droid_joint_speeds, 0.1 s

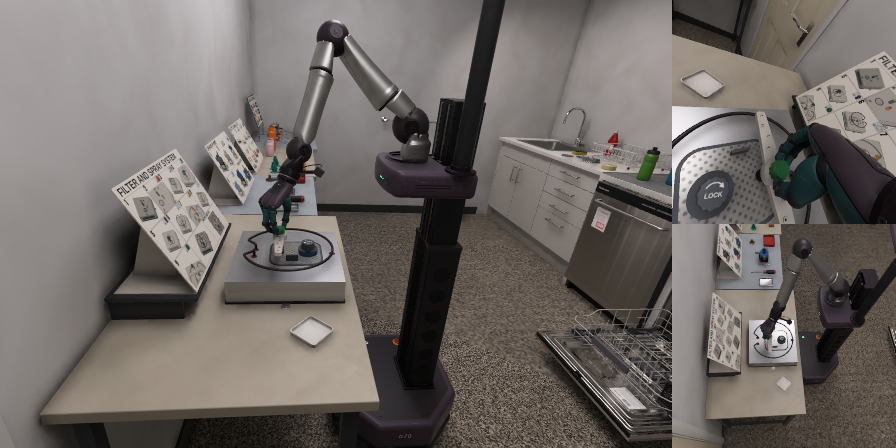R joints 12 48 29 117 -19 -6 -24, 469 162 154, -5 -4 -100, 68 73 -7, 21, tips 11 26 123, 24 61 125, 6 62 125, -10 40 59, -21 40 53. Torso joints 889. Base. Camera 414 1124 589, -11 -91 -40, -99 9 6

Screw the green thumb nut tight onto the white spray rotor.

[-1.59, -0.15, -1.20, 0.14, 2.17, -0.35, 0.28, 0.94, 0.000, 0.000, 0.000, 0.000, 0.000, 0.000, 0.000, 0.000, 0.000, 0.000, 0.000, 0.000, -0.003, 0.010, -0.008, -0.007, 0.000, 0.000, 0.00]
